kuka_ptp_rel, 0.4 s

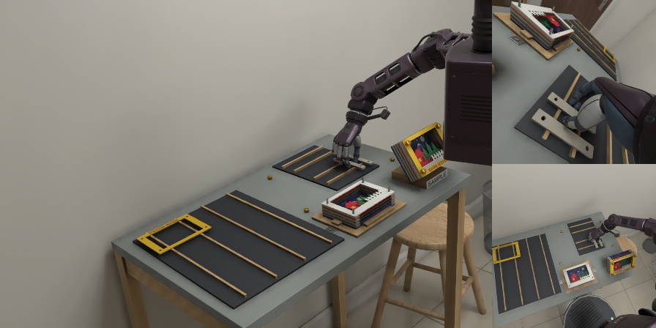R joints 77 58 -112 70 141 -49 -89, 477 -297 23, -5 1 -100, 30 95 0, 21, tips 12 22 105, 17 56 106, 3 56 105, -10 57 102, -23 59 92. Torso joints 683. Base. Camera -202 1264 834, 51 -75 -42, -85 -51 -11

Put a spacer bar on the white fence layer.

GRIP(0.0)
SET_thumb({thumb_x -0.1, thumb_y 4.4, thumb_z 0.2})
SET_index({index_x 0.0, index_y -5.1, index_z 0.7})
SET_middle({middle_x 0.0, middle_y -6.8, middle_z 0.5})
SET_ring({ring_x 0.0, ring_y -8.5, ring_z 0.1})
SET_little({little_x -0.2, little_y -9.8, little_z 0.1})
